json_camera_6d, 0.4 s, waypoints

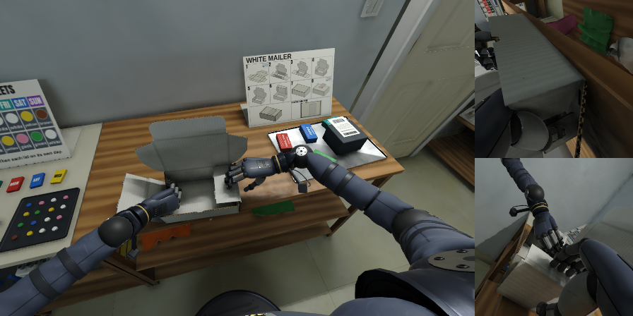R 3 95 661, -56 59 58, -81 -26 -52, 55, tips 15 12 124, 21 81 125, 4 83 125, -13 82 122, -27 83 110. L -232 114 685, -21 -37 90, -98 5 -21, 0, tips 17 -38 125, 22 -52 126, 4 -52 123, -12 -47 121, -28 -51 109. Base. Head -14 50. Camera 636, 0 -64 -77
{"right": {"position": [0.003, 0.095, 0.661], "rotation": [0.155, 0.761, -0.630, -0.815, -0.262, -0.517], "gripper": 0.055, "thumb": [0.015, 0.012, 0.124], "index": [0.021, 0.081, 0.125], "middle": [0.004, 0.083, 0.125], "ring": [-0.013, 0.082, 0.122], "little": [-0.027, 0.083, 0.110]}, "left": {"position": [-0.232, 0.114, 0.685], "rotation": [-0.037, 0.927, 0.372, -0.976, 0.047, -0.213], "gripper": 0.000, "thumb": [0.017, -0.038, 0.125], "index": [0.022, -0.052, 0.126], "middle": [0.004, -0.052, 0.123], "ring": [-0.012, -0.047, 0.121], "little": [-0.028, -0.051, 0.109]}, "base": [0.000, 0.000, 0.000], "head": [-0.246, 0.873]}

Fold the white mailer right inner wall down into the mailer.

{"right": {"position": [0.006, 0.098, 0.667], "rotation": [0.155, 0.759, -0.632, -0.880, -0.185, -0.438], "gripper": 0.040, "thumb": [0.015, 0.012, 0.124], "index": [0.021, 0.082, 0.125], "middle": [0.004, 0.075, 0.124], "ring": [-0.013, 0.081, 0.122], "little": [-0.027, 0.083, 0.110]}, "left": {"position": [-0.233, 0.118, 0.691], "rotation": [-0.041, 0.922, 0.384, -0.976, 0.046, -0.214], "gripper": 0.000, "thumb": [0.019, -0.054, 0.119], "index": [0.020, -0.041, 0.122], "middle": [0.004, -0.052, 0.123], "ring": [-0.013, -0.047, 0.121], "little": [-0.028, -0.051, 0.109]}, "base": [0.000, 0.000, 0.000], "head": [-0.245, 0.873]}
